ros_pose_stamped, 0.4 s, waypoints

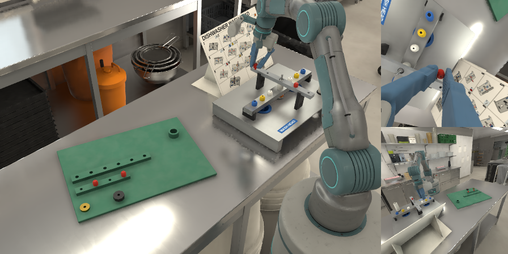R 711 -138 216, 10 7 -99, 83 55 12, 16. Base. Camera -436 681 1041, 69 -33 -64, -42 -91 1
pose: {position: {x: 0.7105, y: -0.1384, z: 0.2163}, orientation: {x: 0.471, y: 0.880, z: 0.053, w: 0.027}}
gripper: {position: 0.0157}
base: {forward: 0.0000, left: 0.0000, turn_left: 0.000}

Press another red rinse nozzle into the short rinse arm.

pose: {position: {x: 0.7106, y: -0.1397, z: 0.2160}, orientation: {x: 0.471, y: 0.880, z: 0.053, w: 0.027}}
gripper: {position: 0.0000}
base: {forward: 0.0112, left: -0.0756, turn_left: 0.000}
